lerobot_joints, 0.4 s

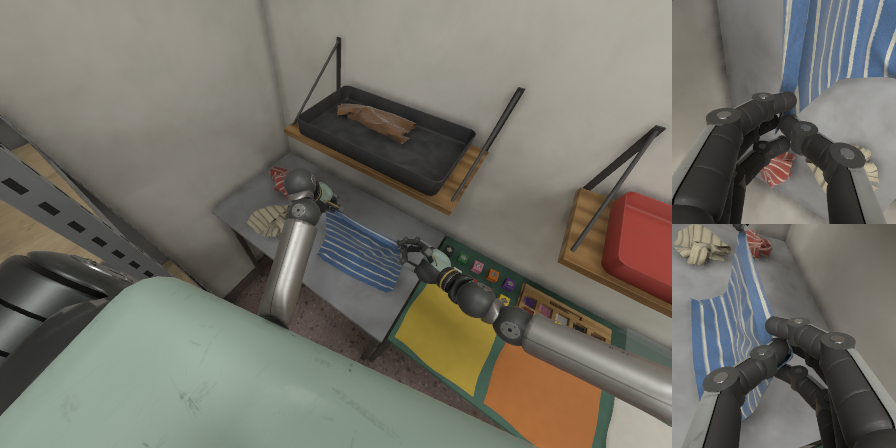R joints 52 48 -102 106 15 -11 121, 535 -19 204, 57 73 -38, 81 -43 39, 0, tips 0 -5 145, 23 -6 143, 0 11 150, -23 -6 144. L joints 8 -8 7 109 22 -86 -44, 588 257 203, 49 -6 -87, -84 22 -49, 0, tips 0 5 145, 23 1 145, 0 -12 149, -23 0 145. Torso joints 853. Base. Head 23 54. Camera 120 27 829, 53 23 -81, 39 -92 0
{"right_j1.pos": 51.5, "right_j2.pos": 48.0, "right_j3.pos": -101.6, "right_j4.pos": 106.2, "right_j5.pos": 15.1, "right_j6.pos": -10.6, "right_j7.pos": 121.4, "right_grip.pos": 0, "right_thumb_x.pos": 0.0, "right_thumb_y.pos": -5.0, "right_thumb_z.pos": 145.0, "right_index_x.pos": 23.0, "right_index_y.pos": -5.6, "right_index_z.pos": 143.3, "right_middle_x.pos": 0.0, "right_middle_y.pos": 10.7, "right_middle_z.pos": 150.0, "right_ring_x.pos": -23.0, "right_ring_y.pos": -6.5, "right_ring_z.pos": 143.7, "left_j1.pos": 7.5, "left_j2.pos": -7.8, "left_j3.pos": 6.6, "left_j4.pos": 108.6, "left_j5.pos": 22.0, "left_j6.pos": -86.2, "left_j7.pos": -43.8, "left_grip.pos": 0, "left_thumb_x.pos": 0.0, "left_thumb_y.pos": 4.9, "left_thumb_z.pos": 144.7, "left_index_x.pos": 23.0, "left_index_y.pos": 0.7, "left_index_z.pos": 144.6, "left_middle_x.pos": 0.0, "left_middle_y.pos": -12.2, "left_middle_z.pos": 148.5, "left_ring_x.pos": -23.0, "left_ring_y.pos": 0.3, "left_ring_z.pos": 144.6, "t1.pos": 852.8, "forward.pos": 0.0, "left.pos": 0.0, "turn_left.pos": 0.0, "pan.pos": 22.8, "tilt.pos": 54.4}

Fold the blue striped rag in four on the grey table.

{"right_j1.pos": 53.2, "right_j2.pos": 44.1, "right_j3.pos": -102.2, "right_j4.pos": 94.0, "right_j5.pos": 13.3, "right_j6.pos": -1.8, "right_j7.pos": 123.2, "right_grip.pos": 0, "right_thumb_x.pos": 0.0, "right_thumb_y.pos": 7.7, "right_thumb_z.pos": 138.4, "right_index_x.pos": 23.0, "right_index_y.pos": -5.2, "right_index_z.pos": 143.9, "right_middle_x.pos": 0.0, "right_middle_y.pos": -4.6, "right_middle_z.pos": 144.0, "right_ring_x.pos": -23.0, "right_ring_y.pos": -6.2, "right_ring_z.pos": 143.7, "left_j1.pos": 9.2, "left_j2.pos": -5.3, "left_j3.pos": 1.1, "left_j4.pos": 100.0, "left_j5.pos": 25.2, "left_j6.pos": -78.4, "left_j7.pos": -38.6, "left_grip.pos": 0, "left_thumb_x.pos": 0.0, "left_thumb_y.pos": -4.9, "left_thumb_z.pos": 139.9, "left_index_x.pos": 23.0, "left_index_y.pos": 1.3, "left_index_z.pos": 144.3, "left_middle_x.pos": 0.0, "left_middle_y.pos": -1.1, "left_middle_z.pos": 144.5, "left_ring_x.pos": -23.0, "left_ring_y.pos": 0.4, "left_ring_z.pos": 144.1, "t1.pos": 853.3, "forward.pos": 0.0, "left.pos": 0.1, "turn_left.pos": 0.0, "pan.pos": 22.6, "tilt.pos": 54.3}
